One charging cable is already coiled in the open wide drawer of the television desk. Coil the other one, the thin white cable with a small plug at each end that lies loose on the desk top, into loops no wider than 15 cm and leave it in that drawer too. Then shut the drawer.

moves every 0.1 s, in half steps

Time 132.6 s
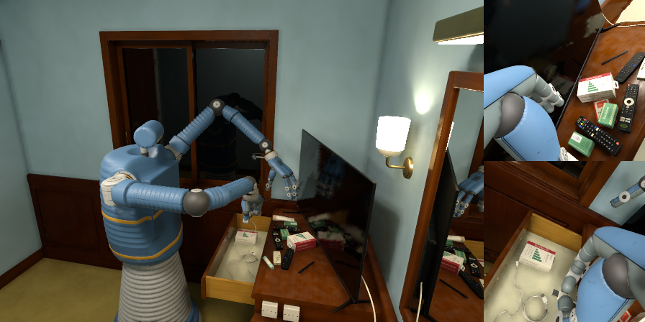C519 R510728646492600494536508593000t529557676i533591679m511572601r481569590e451641528 L561702696500600500424500565153t526517696i537333698m507332700r478331694e455577759

R442530487498462500500
R435534484498458502500
R432534481498456502500e502552498
R436534480498454502500e502554502
R440534479499454504500e503556505
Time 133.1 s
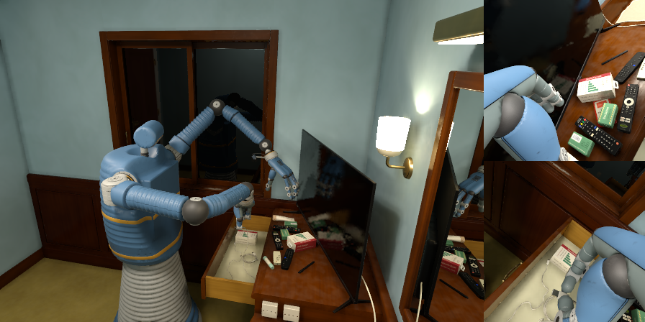C519 R496736642495599490501510600000t529557676i533591679m511572601r481569590e450649525 L561702696500600500424500565153t526517696i537333698m507332700r478331694e455577759

R446534480501454504500
R450534479501456504500
R454534480501456504500
R458532479503456503500
R463532480503454503500e506546519
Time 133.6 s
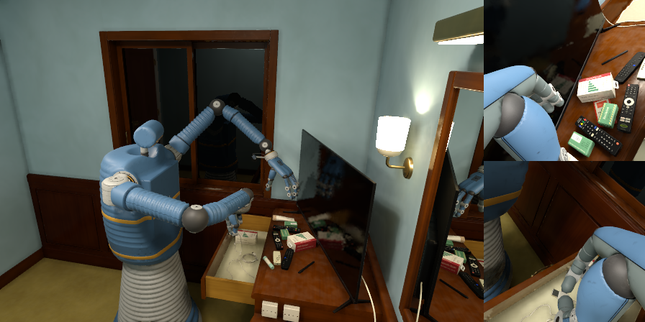C519 R487743638497600491470508595000t529557676i533591679m511572601r481569590e450657525 L561702696500600500424500565153t526517696i537333698m507332700r478331694e455577759

R468530479503454503500e507546523
R473530480503454503500e508542525
R479528478502456502500e511534530
R481528480502456502500e511530532
R487526480502456500500e512528534
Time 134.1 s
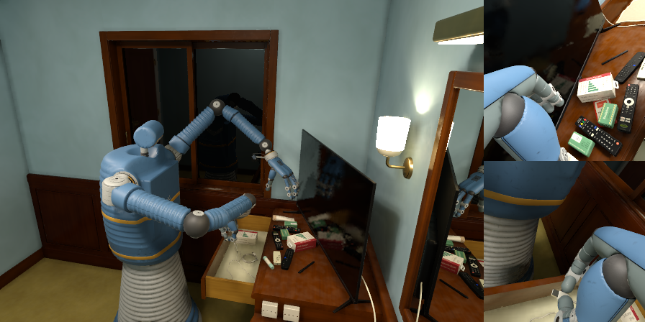C519 R481751633499600494436504577000t529557676i533591679m511572601r481569590e451665527 L561702696500600500424500565153t526517696i537333698m507332700r478331694e455577759

R490528484504454499500
R494526485504454499500
R498528484504456499500
R501530485502456500500
R507534484502456498500e516522550
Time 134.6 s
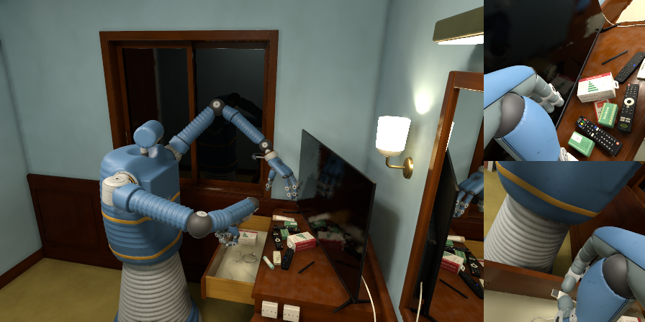C519 R481758630501600498414502550000t529557676i533591679m511572601r481569590e453669534 L561702696500600500424500565153t526517696i537333698m507332700r478331694e455577759

R511536487502454498500e517524558
R518540488501456496500
R528546487501456494500
R536550486500456492500
R535552484500456492500
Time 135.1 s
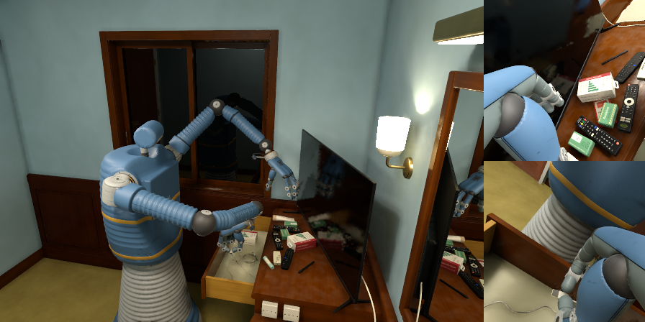C519 R487768627504600502402504518000t529557676i533591679m511572601r481569590e456673545 L561702696500600500424500565153t526517696i537333698m507332700r478331694e455577759

R530556479498454492500e512520563
R525560468496456493500e509524555
R523566456493456495500e506524554
R526570451493456495500e506524554
R528572451491458498500e503530559
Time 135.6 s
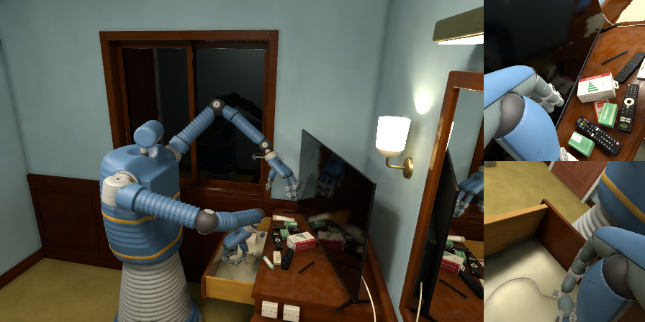C519 R493783620505600502402505483000t529557676i533591679m511572601r481569590e457678555 L561703696500600500424500565153t526517696i537333698m507332700r478331694e455577759

R525568457494460499500
R519564465494466499500
R511558477494470499500
R505550485495474497500
R500538492495478497500
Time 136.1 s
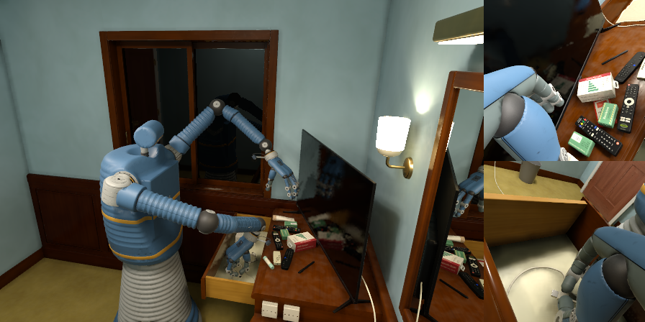C519 R497797613503600500409503459000t529557676i533590679m511572601r481569590e457683565 L561702696500600500424500565153t526517696i537333698m507332700r478331694e455577759

R499528494498482498500
R498516498
hold
hold
hold
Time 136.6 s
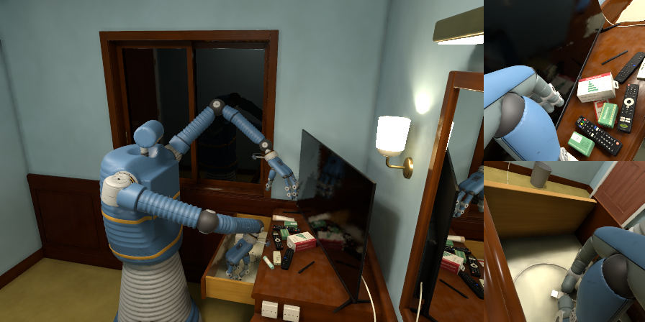C519 R497801613503600500412502453000t529557676i533590679m511572601r481569590e457685568 L561702696500600500424500565153t526517696i537333698m507332700r478331694e455577759

R498496498
hold
hold
hold
hold
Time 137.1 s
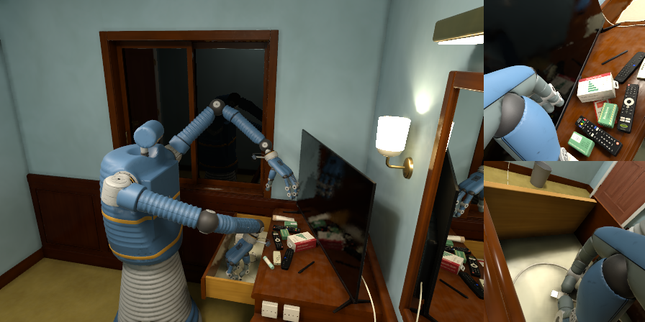C519 R497801613503600500412503453000t529557676i533590679m511572601r481569590e457684567 L561702696500600500424500565153t526517696i537333698m507332700r478331694e455577759

hold
hold
hold
R498502498e494516512
R498506498t501503499i501497499
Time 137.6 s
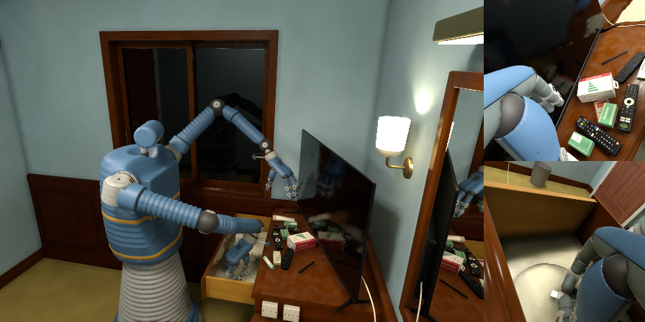C519 R497801613503600500412503453000t529557676i533590679m511572601r481569590e457685567 L561702696500600500424500565153t526517696i537333698m507332700r478331694e455577759

Rt500501500i500499500
Rt500499500i500501500
Rt500498500i499503500
Rt500496500i499504500
Rt500491500i498511500m500498507r500498506
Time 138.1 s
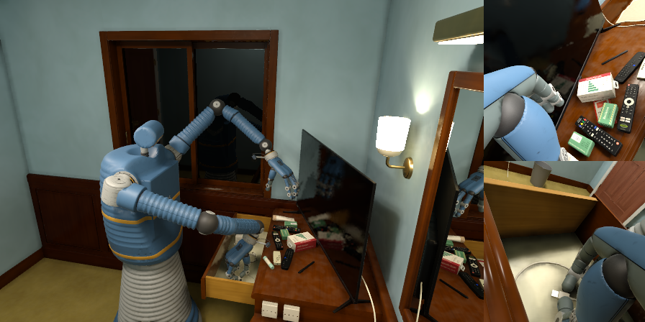C519 R497802613503600500412503453003t529554677i532594679m511572602r481569590e457686568 L561702696500600500424500565153t526517696i537333698m507332700r478331694e455577759

Rt500493500i499509500m500499509r500496510
Rm500500509r500496511
Rm500500510r500499509
Rm500499508r500500506
Rm500500504r500500504
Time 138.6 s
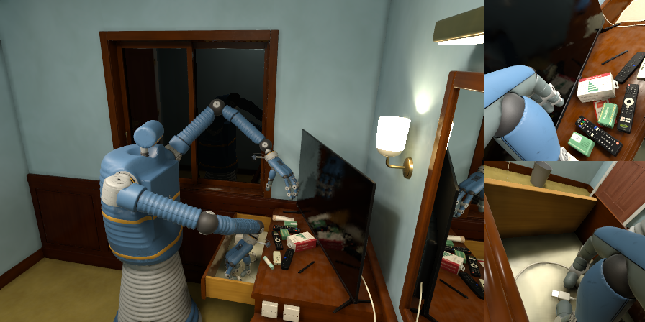C519 R497802613503600500412503453013t529548677i531602679m511570616r482565604e457686568 L561702696500600500424500565153t526517696i537333698m507332700r478331694e455577759

Rt501501499m500500503
hold
R498492498r500500501
R498486498
R498468498
